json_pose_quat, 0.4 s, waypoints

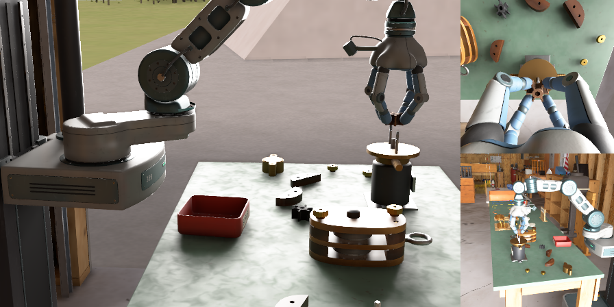R 669 90 190, 0 0 -100, 65 76 0, 33, tips 0 -26 156, 27 0 156, 0 26 157, -25 0 156. Base. Camera 549 -1211 449, -16 95 -26, 99 17 0
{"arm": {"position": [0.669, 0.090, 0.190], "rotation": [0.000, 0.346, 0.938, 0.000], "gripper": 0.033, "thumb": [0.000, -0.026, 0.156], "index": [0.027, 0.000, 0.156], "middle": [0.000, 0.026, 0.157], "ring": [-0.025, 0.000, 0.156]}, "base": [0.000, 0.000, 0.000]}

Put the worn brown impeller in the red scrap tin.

{"arm": {"position": [0.541, 0.018, 0.202], "rotation": [0.000, 0.358, 0.934, 0.000], "gripper": 0.018, "thumb": [0.000, -0.009, 0.148], "index": [0.000, 0.000, 0.141], "middle": [0.000, -0.001, 0.141], "ring": [0.002, 0.000, 0.141]}}
